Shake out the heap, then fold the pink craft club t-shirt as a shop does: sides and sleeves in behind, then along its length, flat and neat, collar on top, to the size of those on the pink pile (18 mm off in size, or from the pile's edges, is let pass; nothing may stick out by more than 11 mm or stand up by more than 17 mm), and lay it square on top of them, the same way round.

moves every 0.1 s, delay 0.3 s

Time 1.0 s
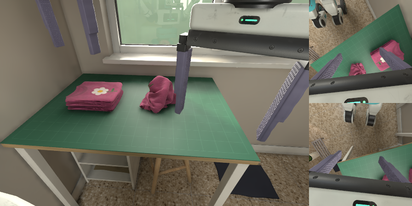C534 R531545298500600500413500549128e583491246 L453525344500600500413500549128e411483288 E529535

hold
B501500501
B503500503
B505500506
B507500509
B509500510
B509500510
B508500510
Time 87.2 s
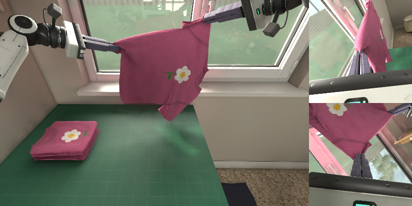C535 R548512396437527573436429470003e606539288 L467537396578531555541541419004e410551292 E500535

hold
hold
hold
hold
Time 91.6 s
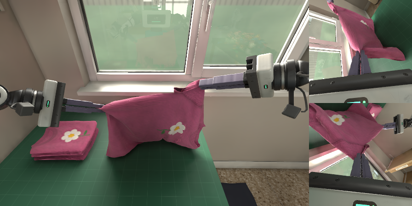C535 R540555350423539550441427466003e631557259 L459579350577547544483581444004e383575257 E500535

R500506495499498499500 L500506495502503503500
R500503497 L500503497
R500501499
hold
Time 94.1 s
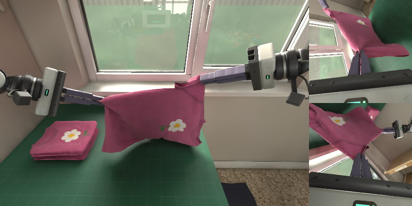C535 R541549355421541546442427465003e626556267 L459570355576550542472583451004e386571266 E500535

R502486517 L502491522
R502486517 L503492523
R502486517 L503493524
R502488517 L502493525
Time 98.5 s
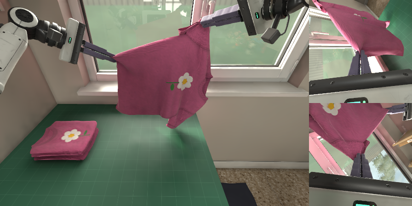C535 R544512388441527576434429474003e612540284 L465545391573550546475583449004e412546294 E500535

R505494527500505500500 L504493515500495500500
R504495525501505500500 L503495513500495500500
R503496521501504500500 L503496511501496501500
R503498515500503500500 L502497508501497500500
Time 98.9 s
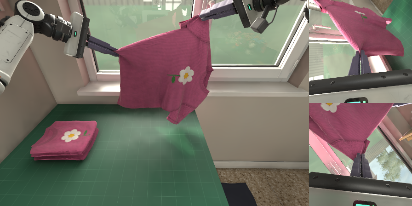C535 R546509399447527580433429479003e604535289 L467542398570550551479583447004e417541296 E500535

R502498510500502500500 L501497505500498500500
R501499505500502500500 L501499502
hold
hold
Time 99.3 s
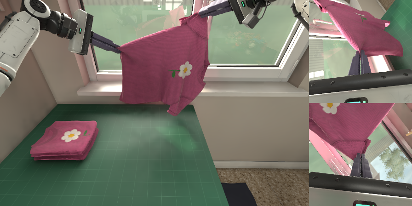C535 R547508406450527582432429482003e599532292 L468540402567550555482583447004e420538297 E500535

L499500500
hold
hold
hold
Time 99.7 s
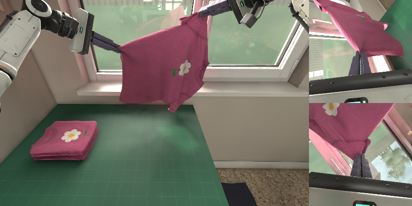C535 R547508407451527583432429482003e599532292 L468541402567550555481583447004e420538297 E500535

hold
hold
hold
hold
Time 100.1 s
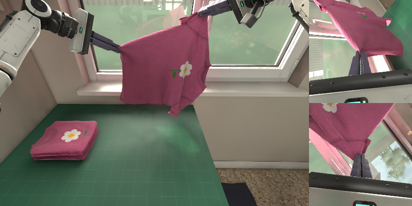C535 R547508407451527583432429482003e599532292 L468541402567550555482583447004e420538297 E500535

hold
R500504498500499500500 L499502498500502500500
R500508495500497500500 L498506495500503500500
R500514491500495500500 L497510492500505500500
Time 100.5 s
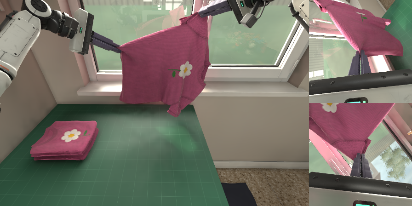C535 R547508407451527583432429482003e599532292 L468540402567550555482583447004e420538297 E500535

R499519486500493500500 L496513488500507500500
R499522483500492500500 L496514485500509500500
R499521481500490500500 L496516483500510500500
R498519480498490500500 L495515482500507500500e486515494
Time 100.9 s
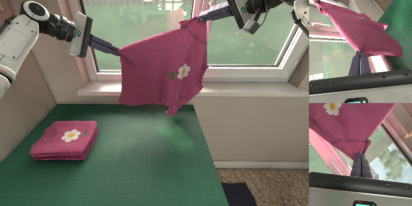C535 R546514403445527579433429478003e603537290 L467544398571550550478583448004e419541296 E500535

R498516479496490499500 L495515481500504500500e479520490
R497515477495490498500 L494513481
R497514475494490498500 L495512481
R497514475494490499500 L496512480
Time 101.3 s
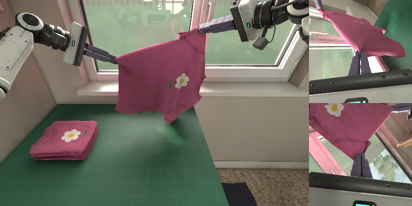C535 R546522394435529570437429470003e608544287 L465551391575550543473583451004e412548293 E500535

R498512475494490499500 L495512479
R497509476494491499500 L496510480
R497506477495492498500 L497508481
R498505483496493499500 L497506485
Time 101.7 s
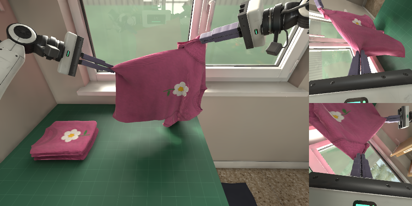C535 R545528383426536557440427467003e611545285 L463556382575550543473583451004e404557287 E500535

R499503489497495499500 L498504490
R499501495
hold
R500500499
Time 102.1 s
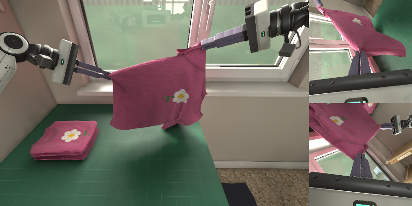C535 R544530376421541546442426466003e611545284 L462559376575550542473583451004e399562283 E500535

L500500500
hold
hold
hold
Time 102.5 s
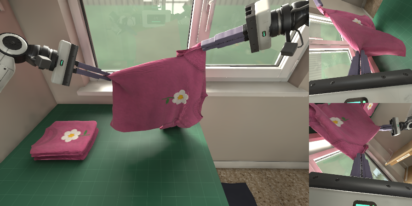C535 R543530375421541546442426466003e612545284 L462559376576550542473583451004e399562283 E500535

hold
hold
hold
hold
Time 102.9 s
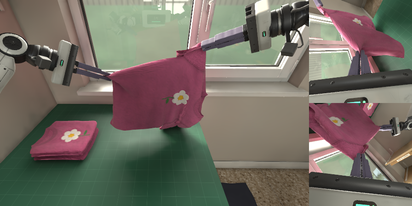C535 R543530375421541546442426466003e612545284 L462559376576550542473583451004e399562283 E500535

hold
hold
hold
hold
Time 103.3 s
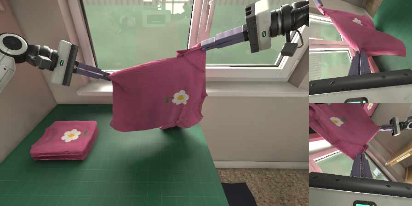C535 R543530375421541546442426466003e612545284 L462559376576550542473583451004e399562283 E500535

hold
hold
hold
hold
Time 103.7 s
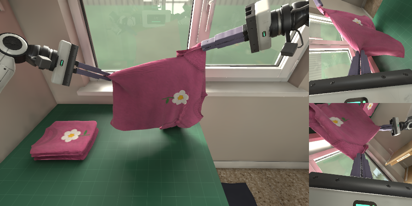C535 R543530375421541546442426466003e612545284 L462559376576550542473583451004e399562283 E500535

hold
R500501500 L500502500
R500503499 L500505500
R500505498 L499508499
R500506496 L498510499
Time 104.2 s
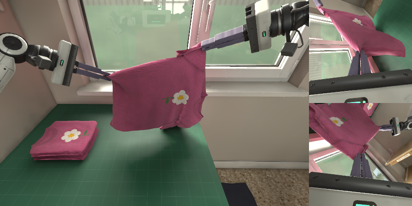C535 R543530375421541546442426466003e612545284 L462559376576550542473583451004e399562283 E500535

R500509495 L499513498
R500511494 L499517497
R499512492 L498518496
R499513490 L498518495
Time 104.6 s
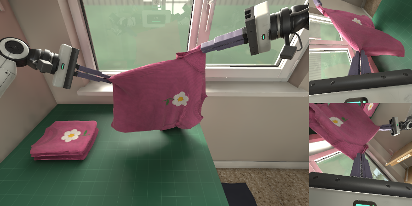C535 R543533374421541546442426466003e613547282 L462563375576550542473583451004e398564281 E500535

R499513489 L498516494
R499513489 L499514493
R499513489e511506487 L498513492
R499513487 L498511490
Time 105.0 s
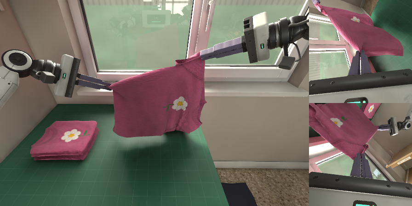C535 R543539370421541546441427466003e617552279 L461571374576550542473583451004e397569278 E500535

R498512486 L498509486
R498512485 L498508484
R498512484 L498507482
R498512483 L498507480
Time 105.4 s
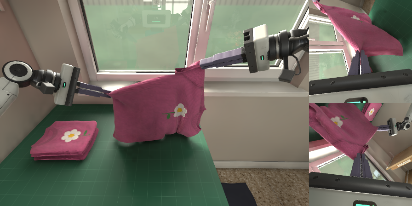C535 R542544365421541546442426466003e621554273 L460576370576550542473583451004e393573273 E500535

R498512483 L499507479e486502482
R498512483 L499507480
R498512483 L498507480
R498512482 L498507480
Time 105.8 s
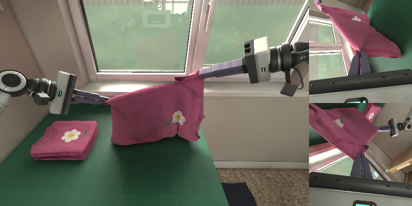C535 R541550358421541546442426466003e626557267 L459579362575550543473583451004e388575265 E500535

R498512482 L498508479
R498512482 L499508479
R499512483 L499507480
R499510484 L498506482
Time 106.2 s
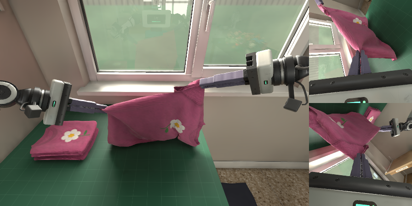C535 R540555351421541546441426466003e630558260 L459582353576550542473583451004e383576257 E500535

R499508487 L499505484
R499507489 L499504487
R499505492 L499503491
R500503495 L500503494
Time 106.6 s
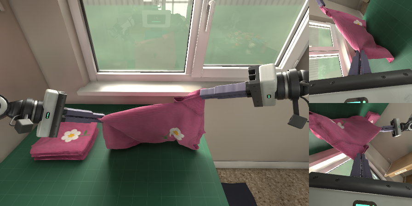C535 R540560343421541546442426466003e633558254 L458585344575550542473583451004e379575249 E500535

L500501497
hold
R500500500
hold
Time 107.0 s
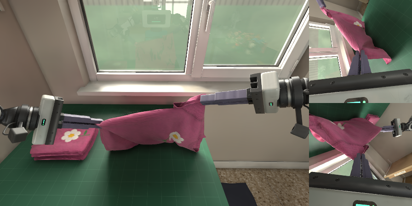C535 R540562341421541546442426466003e634558251 L458587341576550542473583451004e378575247 E500535

hold
hold
hold
hold
hold
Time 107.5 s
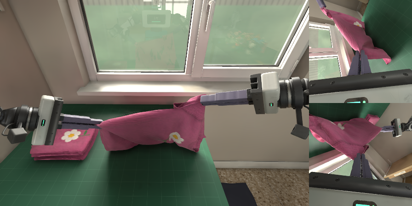C535 R539562340421541546442426466003e634558251 L458587341576550542473583451004e378575247 E500535

R500501499 L499501499
R500502498499499500500 L499502497500500501500
R500503497499498499500 L499504496501501502500
R500504496498498498500 L500505495501501502500
R500506494497498497500 L500506493501501503500
R500507493497497497500 L499507491501500503500
R500508491496496497500 L498509490500501504500
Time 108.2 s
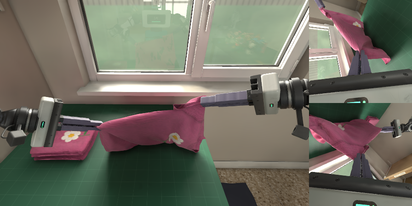C535 R539563339421543544441427466003e634558252 L458588339575551542471582451004e377574245 E500535

R499509490496496496500 L499510489500501504500
R499511490495496496500 L499512487501501505500
R500512488495495496500 L498512486502501505500
R500513487495495495500 L498513486501501505500
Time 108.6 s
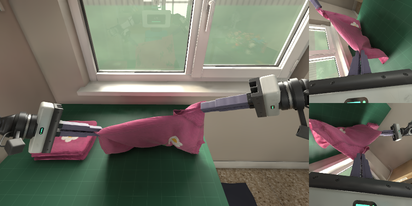C535 R539567336421549537439428467003e634558252 L458592335572555542466581452004e375573242 E500535

R500513487495495495500 L499513486501501505500
R500513487494495495500 L499514486501502506500
R500513486494495495500 L499513486501502506500
R500514486494495495500 L498513486501501505500
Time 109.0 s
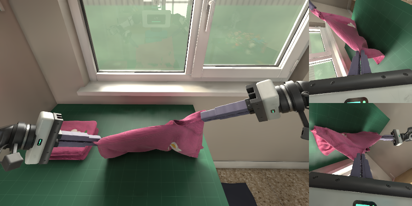C535 R539572330423557527437430468003e633558254 L457597329568559542459579454004e372569237 E500535

R500514485495495495500 L498513486501501505500
R500514485495495495500 L499514486501501505500
R501514486495495495500 L499514486501501505500
R501514486495495495500 L499513486501501504500
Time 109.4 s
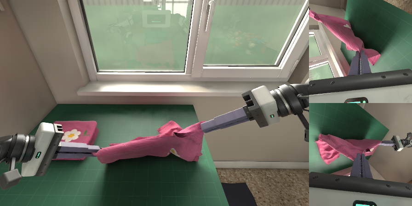C535 R539578324425564517434432469003e632558256 L456603323564564542452577457004e370565233 E500535

R500514486495496496500 L499513487500501503500
R499514486 L499513487
R499514486499499499500 L499513487
R500514486 L499513486
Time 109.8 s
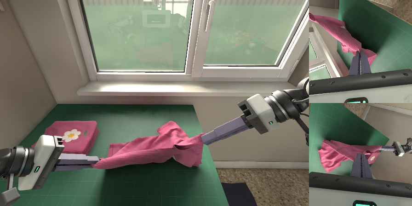C535 R539583319429570508432434469003e631559257 L456608318561567542448574458004e369562230 E500535

R500515486 L499513486
R500515486 L500513487
R500515485 L500513487
R500516485 L499514487
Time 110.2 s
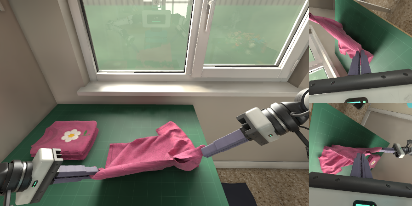C535 R539591312430571505431434469003e634559252 L456615311561567542447574458004e367555226 E500535

R500516485 L499514487
R500516485 L499513487
R499516485 L500513487
R499515485 L500513488
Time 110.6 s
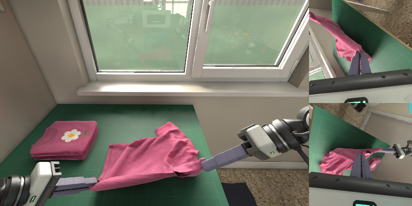C535 R539597305430571505431434469003e636558246 L456621306561567542447574458004e366550226 E500535

R500514487 L499512490
R500512488 L499510491
R500511489 L500509492
R500509491 L500507493500500501500
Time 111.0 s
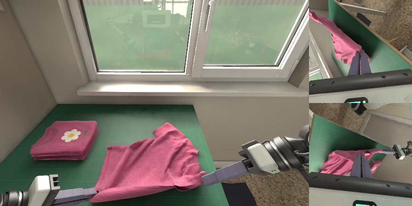C535 R538604299429571505431434469003e638557241 L456626301561567542447574458004e366548225 E500535

R500507493 L500506495
R500505495 L500505496
R500504497 L500503497
hold
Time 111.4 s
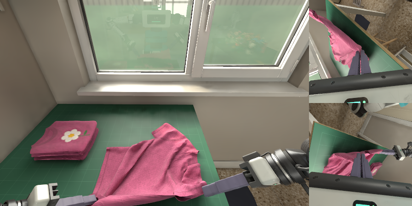C535 R538608295429571505432434469003e639555238 L456630298561567542447574458004e366548225 E500535

hold
hold
L499500500
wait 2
L500500500 E500503
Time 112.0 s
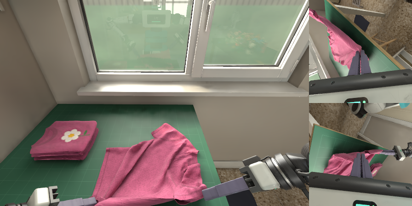C535 R538609294430571505431434469003e639555238 L456630297561568542447574458004e366548225 E500535

E500520
E500547
E500570
E500575
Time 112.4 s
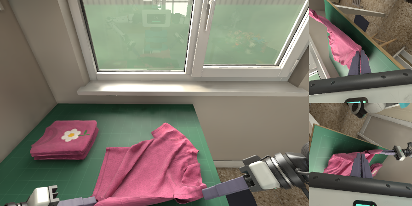C536 R538609294430571505431434469003e639555238 L455630297561568542447574458004e366547225 E500536

E500555
hold
hold
hold
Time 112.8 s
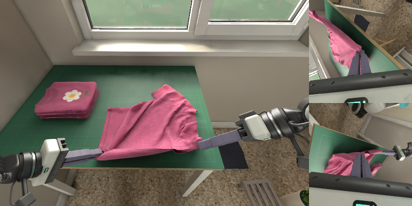C552 R538603298430571505431434469003e639549241 L456624300561568542447574458004e366541229 E500553

hold
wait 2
R500502498
R500503496499501500500 L500501500500501500500
R500506494498502500500 L499501500500502500500
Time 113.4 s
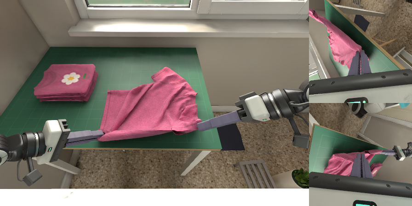C554 R539602298430571505431434469003e639548241 L456623301561568542447574458004e366541229 E500555

R499508492497502500500 L499501499500502499500
R499510490497503501500 L498501499500503499500
R498512488496503501500 L498502499500504500500
R498513487495503501500 L498502499500504500500
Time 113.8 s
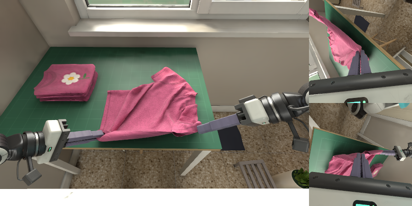C554 R538604296429571505431433473003e639548240 L455624301562567541447574459004e366541229 E500555

R498513487495503501500 L499502500499503499500
R497513487495504500500 L499502499499504499500
R497513486495504500500 L498502499500504499500
R497513486496503501500 L498502499500504499500
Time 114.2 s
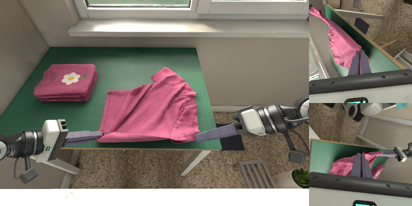C554 R537610290428570504431430480003e639547238 L455625301565567537446574461004e366541229 E500555

R497513487496503501500 L498502500500504500500
R497513487 L498502500500504500500
R496513487 L498502499500503499500
R496513487 L498502499500503499500
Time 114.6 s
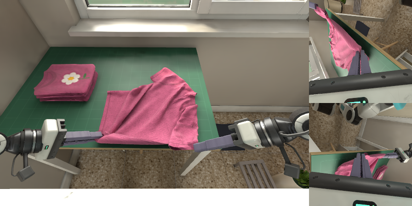C554 R536616284428569503431429489003e640547236 L454626300568566533444575464004e366543229 E500555

R495513487 L499501499500504499500
R495513487 L498502499499504499500
R495512488 L498502499499504500500
R496510489 L499501500500503500500
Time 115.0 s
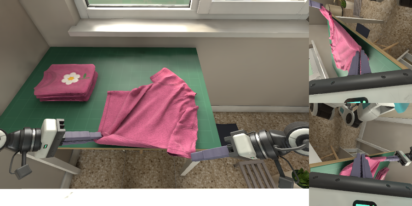C554 R534622279428569503431428489003e639548235 L453626300570565529444576467004e366545228 E500555

R497508491 L499501500500502500500
R497506494 L499501499500502499500
R498504496
hold
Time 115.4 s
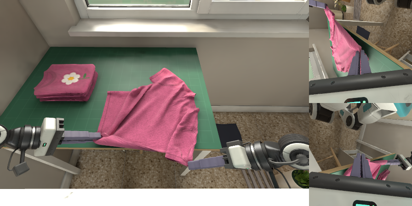C554 R532626274428569503431428489003e639550235 L453627300572565526443576469004e367548228 E500555

hold
hold
R500500500
hold
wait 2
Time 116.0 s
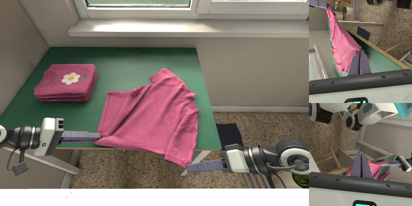C554 R532627273428569503431428489003e639551235 L453627300573564525443576469004e367549228 E500555

hold
Le501505496
Le503513491
Le505519487
Le507523484
Le510527483
Le513531482
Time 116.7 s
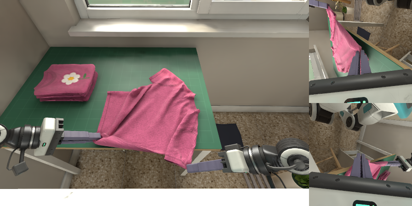C554 R532627273428569503431428489003e639551235 L453627300573564525443576469004e368553224 E500555

Le516533482
Le519534483
Le522535485
Le525535488
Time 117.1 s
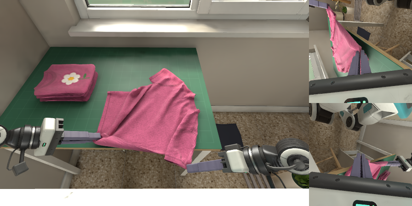C554 R532627273428569503431428489003e639551235 L453627300573564525443576469004e374566216 E500555

Le528534490
Le522525494
hold
hold
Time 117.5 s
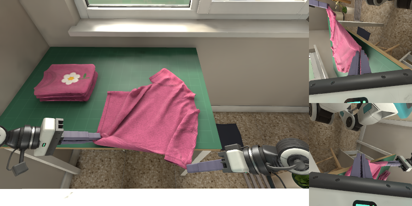C554 R532627273428569503431428489003e639551235 L453627300573564525443577469004e384582210 E500555

hold
L500500500
hold
L500500500500500500526
